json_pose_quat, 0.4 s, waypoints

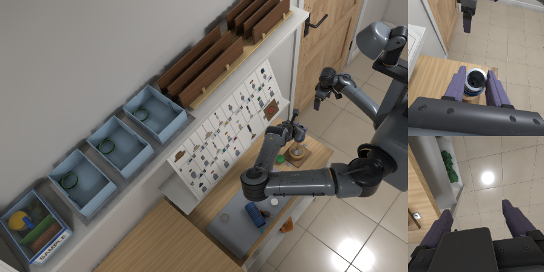R 451 -268 123, 0 0 -100, 0 -100 0, 94. L 399 21 279, 1 -70 -71, -100 -1 0, 37. Base. Camera -17 803 1694, 45 -28 -85, -72 -67 -16
{"right": {"position": [0.451, -0.268, 0.123], "rotation": [0.000, -1.000, 0.000, 0.000], "gripper": 0.094}, "left": {"position": [0.399, 0.021, 0.279], "rotation": [0.267, 0.655, -0.653, 0.272], "gripper": 0.037}, "base": [0.000, 0.000, 0.000]}

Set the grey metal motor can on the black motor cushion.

{"left": {"position": [0.399, 0.021, 0.278], "rotation": [0.265, 0.655, -0.653, 0.271], "gripper": 0.052}}
